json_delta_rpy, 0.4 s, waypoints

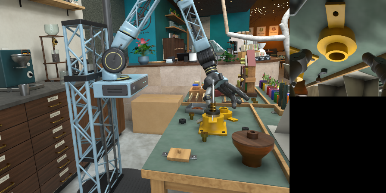R 621 -22 54, 30 -40 -86, 82 57 2, 96, tips 0 -61 176, 30 125 157, 0 58 178, -30 125 157. Camera 544 -1109 349, -28 94 -21, 96 27 -6

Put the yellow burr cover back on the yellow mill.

{"arm": {"position": {"x": -1.0, "y": -0.5, "z": -23.7}, "rotation": {"roll": 0.0, "pitch": 0.0, "yaw": 0.2}, "thumb": {"thumb_x": 0.0, "thumb_y": 0.4, "thumb_z": 0.0}, "index": {"index_x": 0.0, "index_y": 0.3, "index_z": 0.1}, "middle": {"middle_x": 0.0, "middle_y": 0.2, "middle_z": -0.1}, "ring": {"ring_x": 0.0, "ring_y": -0.2, "ring_z": 0.2}}}
